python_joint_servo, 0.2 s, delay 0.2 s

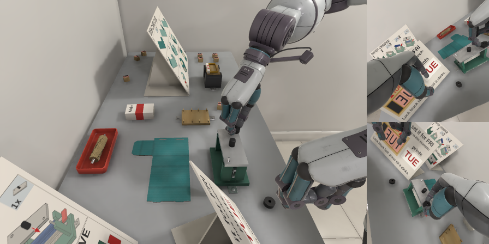R joints 97 29 -87 101 67 -51 12, 682 113 108, -1 0 -100, 46 89 0, 7, tips 19 39 153, 24 76 154, 9 55 79. L joints 31 54 -10 140 29 -100 60, 535 330 163, 0 0 -100, -93 -36 0, 19, tips 21 -31 153, 22 -86 155, 9 -54 92. Torso joints 465. Camera 652 580 482, 28 -73 -63, -93 -36 -1
right.servo_j([1.698, 0.500, -1.522, 1.761, 1.170, -0.889, 0.214])
right.gripper.move(0.007)
right.move_thumb(0.019, 0.039, 0.153)
right.move_index(0.024, 0.076, 0.154)
right.move_middle(0.009, 0.055, 0.079)
left.servo_j([0.541, 0.942, -0.170, 2.450, 0.502, -1.737, 1.043])
left.gripper.move(0.019)
left.move_thumb(0.021, -0.031, 0.153)
left.move_index(0.022, -0.086, 0.155)
left.move_middle(0.009, -0.054, 0.092)
torso.move(0.465)

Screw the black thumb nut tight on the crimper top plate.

right.servo_j([1.669, 0.489, -1.508, 1.835, 0.883, -1.024, 0.668])
right.gripper.move(0.000)
right.move_thumb(0.023, 0.060, 0.146)
right.move_index(0.027, 0.055, 0.147)
right.move_middle(0.009, 0.056, 0.078)
left.servo_j([0.542, 0.942, -0.171, 2.449, 0.501, -1.738, 1.043])
left.move_index(0.022, -0.086, 0.154)
left.move_middle(0.009, -0.054, 0.093)
